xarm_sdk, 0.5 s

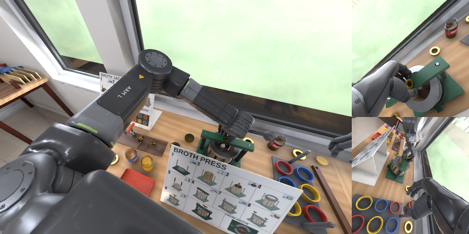R 473 -376 292, 0 0 -100, 21 98 0, 31, tips 15 23 124, 23 69 125, 7 70 125, -10 40 66, -21 39 59. L 455 -37 174, -10 -1 -100, -99 -6 10, 30, tips 16 -25 124, 21 -70 126, 4 -70 126, -12 -69 122, -28 -66 109. Base. Head 27 48. Camera 64 33 686, 59 31 -75, 46 -89 0
right.set_servo_cartesian([473.1, -375.8, 292.1, 179.8, -0.1, 167.7])
right.set_gripper_position(277)
right.move_thumb(14.7, 23.5, 124.0)
right.move_index(23.5, 69.4, 125.2)
right.move_middle(6.7, 70.0, 124.8)
right.move_ring(-9.8, 40.3, 65.8)
right.move_little(-21.4, 38.9, 59.4)
left.set_servo_cartesian([454.7, -36.9, 174.5, 174.4, 0.0, -86.5])
left.set_gripper_position(268)
left.move_thumb(15.6, -24.6, 124.3)
left.move_index(21.4, -69.7, 125.6)
left.move_middle(4.4, -69.9, 125.7)
left.move_ring(-12.0, -69.1, 121.9)
left.move_little(-27.7, -65.5, 109.3)
base.move(0.0, 0.0, 0.0)
head.move(27.2, 48.1)

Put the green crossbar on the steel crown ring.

right.set_servo_cartesian([472.9, -375.8, 292.2, 179.8, -0.1, 167.7])
right.set_gripper_position(272)
right.move_thumb(14.9, 23.5, 123.9)
right.move_index(23.4, 69.1, 125.3)
right.move_little(-20.9, 38.9, 59.2)
left.set_servo_cartesian([454.0, -37.6, 173.1, 174.5, 0.1, -86.6])
left.set_gripper_position(135)
left.move_thumb(15.5, -58.5, 111.4)
left.move_index(20.6, -49.4, 119.5)
left.move_middle(4.7, -58.1, 121.6)
left.move_ring(-11.5, -62.4, 120.0)
left.move_little(-27.6, -65.9, 109.2)
base.move(0.1, 0.1, 0.0)
